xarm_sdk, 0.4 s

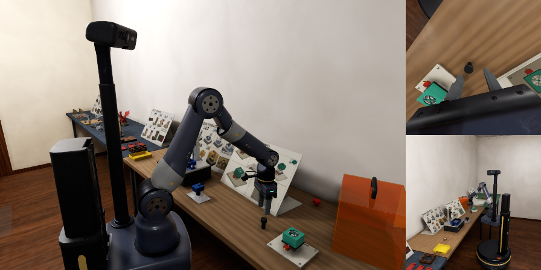R 499 14 89, 0 0 -100, 10 100 0, 48. Base. Camera 3 -748 649, 29 92 -27, 95 -30 -1
arm.set_servo_cartesian([498.7, 14.1, 89.3, 179.7, 0.2, 174.5])
arm.set_gripper_position(374)
base.move(0.0, 0.0, 0.0)

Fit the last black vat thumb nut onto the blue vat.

arm.set_servo_cartesian([498.3, 14.0, 85.3, 179.9, -0.1, 175.0])
base.move(0.1, -0.1, 0.0)
